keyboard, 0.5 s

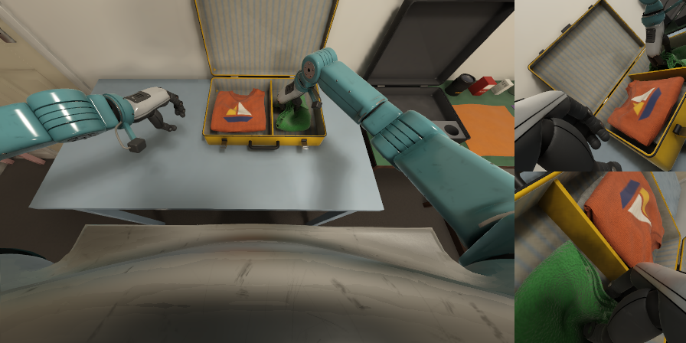R 138 511 496, 38 89 24, -91 32 25, 8, tips 16 38 124, 21 61 124, 4 60 125. L -225 376 324, 10 97 24, -39 26 -89, 28, tips 15 -25 124, 21 -68 125, 4 -69 125. Base. Head 1 66. Camera 554, 0 91 41, 100 0 0

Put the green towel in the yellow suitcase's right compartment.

R> z45 thumb -1 -35 4 index 1 26 2 middle 0 25 1 L> x1
